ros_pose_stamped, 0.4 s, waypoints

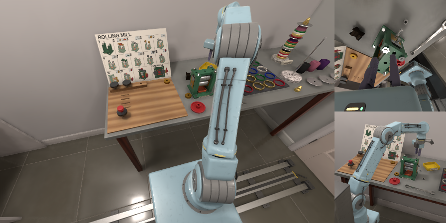R 584 -250 195, 1 1 -100, -68 -73 -2, 27. Base. Camera 14 166 557, 61 -16 -78, -25 -97 0
pose: {position: {x: 0.5841, y: -0.2502, z: 0.1949}, orientation: {x: -0.930, y: 0.367, z: -0.003, w: 0.007}}
gripper: {position: 0.0272}
base: {forward: 0.0000, left: 0.0000, turn_left: 0.000}

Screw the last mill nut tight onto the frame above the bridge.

pose: {position: {x: 0.5457, y: -0.2868, z: 0.2140}, orientation: {x: -0.992, y: 0.106, z: -0.017, w: 0.069}}
